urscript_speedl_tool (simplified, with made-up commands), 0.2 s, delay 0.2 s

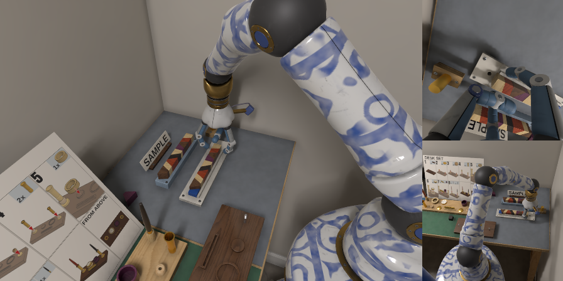R 11 572 614, 0 100 0, -36 0 -93, 50, tips 0 28 102, 30 18 146, -30 17 146. Base. Camera 606, -1 67 74, 100 2 0

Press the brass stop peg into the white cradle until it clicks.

speedl(in_tool([-0.040, 0.008, -0.133, 0.01, -0.02, 0.52]), a=5)
rq_move(168)
set_thumb([0.000, 0.000, 0.000])
set_index([0.000, 0.000, 0.000])
set_middle([0.000, 0.000, 0.000])
set_base([0.000, 0.000, 0.00])
